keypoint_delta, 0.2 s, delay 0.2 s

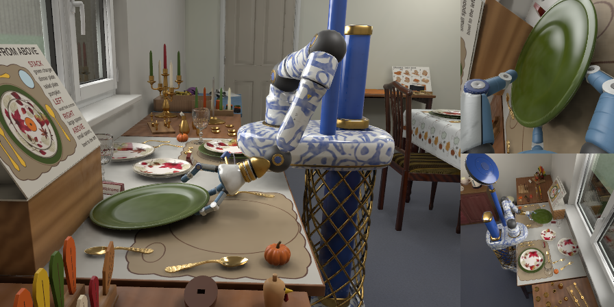R -94 396 1074, -91 42 2, 42 91 -1, 99, tips 0 -45 147, 56 33 139, -54 32 142. Base. Camera 457, 0 25 97, 100 -2 0

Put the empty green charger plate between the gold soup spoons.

R486500500507514501491483500t500500500i489490506m510490504 B500500500
